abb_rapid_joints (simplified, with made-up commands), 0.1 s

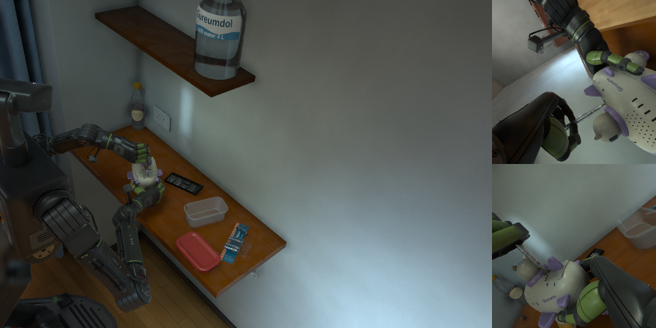R joints 20 30 -59 117 -32 -42 149, 463 20 80, 44 88 -20, 89 -45 -1, 73, tips 16 3 125, 22 92 126, 5 90 125, -12 85 121, -28 104 102. L joints 36 32 -41 132 31 -54 -63, 483 25 219, 97 -14 -21, 16 98 10, 0, tips 17 -40 105, 19 -56 107, 6 -45 63, -10 -44 55, -22 -42 50. Torso joints 400. Base. Camera -292 -1062 1271, 61 49 -62, 71 -70 14
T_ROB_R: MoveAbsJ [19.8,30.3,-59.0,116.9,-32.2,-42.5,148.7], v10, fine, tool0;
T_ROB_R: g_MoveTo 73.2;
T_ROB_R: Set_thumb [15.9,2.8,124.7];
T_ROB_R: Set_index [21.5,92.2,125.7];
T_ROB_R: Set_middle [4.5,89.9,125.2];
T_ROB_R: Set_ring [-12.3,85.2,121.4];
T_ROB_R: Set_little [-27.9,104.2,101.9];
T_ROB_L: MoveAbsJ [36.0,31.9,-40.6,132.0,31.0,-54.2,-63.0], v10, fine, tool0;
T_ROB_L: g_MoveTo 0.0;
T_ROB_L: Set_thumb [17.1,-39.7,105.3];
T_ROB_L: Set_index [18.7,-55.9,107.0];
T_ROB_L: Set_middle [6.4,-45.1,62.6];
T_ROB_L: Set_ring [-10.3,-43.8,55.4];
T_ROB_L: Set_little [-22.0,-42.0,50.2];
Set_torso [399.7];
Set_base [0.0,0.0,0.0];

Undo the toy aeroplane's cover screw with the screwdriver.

T_ROB_R: MoveAbsJ [19.8,30.3,-59.0,117.0,-32.4,-42.4,148.7], v20, fine, tool0;
T_ROB_R: g_MoveTo 58.4;
T_ROB_R: Set_thumb [20.4,56.9,110.8];
T_ROB_R: Set_index [20.2,54.7,121.6];
T_ROB_R: Set_middle [5.3,70.1,121.4];
T_ROB_R: Set_ring [-12.3,85.0,121.4];
T_ROB_R: Set_little [-28.1,104.8,101.3];
T_ROB_L: MoveAbsJ [32.6,21.9,-42.2,134.1,10.0,-67.6,-55.6], v400, fine, tool0;
T_ROB_L: g_MoveTo 0.5;
T_ROB_L: Set_thumb [22.5,-65.3,87.2];
T_ROB_L: Set_index [26.9,-28.4,78.8];
T_ROB_L: Set_middle [6.5,-45.1,62.7];
T_ROB_L: Set_ring [-10.5,-44.0,55.3];
T_ROB_L: Set_little [-22.2,-41.7,49.7];
Set_base [0.0,0.1,0.0];
